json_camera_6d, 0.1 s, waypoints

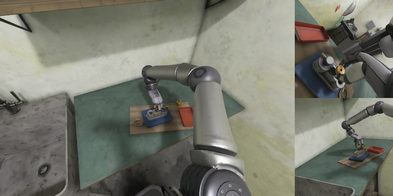R 56 51 677, 0 66 75, 41 68 -61, 21, tips 12 22 104, 20 55 105, 5 55 105, -9 36 47. Base. Head -30 48. Camera 646, 0 -67 -74
{"arm": {"position": [0.056, 0.051, 0.677], "rotation": [0.914, -0.302, 0.273, 0.407, 0.684, -0.605], "gripper": 0.021, "thumb": [0.012, 0.022, 0.104], "index": [0.020, 0.055, 0.105], "middle": [0.005, 0.055, 0.105], "ring": [-0.009, 0.036, 0.047]}, "base": [0.000, 0.000, 0.000], "head": [-0.524, 0.839]}

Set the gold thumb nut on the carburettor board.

{"arm": {"position": [0.056, 0.049, 0.676], "rotation": [0.866, -0.373, 0.333, 0.500, 0.646, -0.577], "gripper": 0.005, "thumb": [0.014, 0.035, 0.101], "index": [0.019, 0.049, 0.103], "middle": [0.005, 0.049, 0.103], "ring": [-0.009, 0.035, 0.048]}, "base": [0.000, 0.001, 0.000], "head": [-0.521, 0.839]}
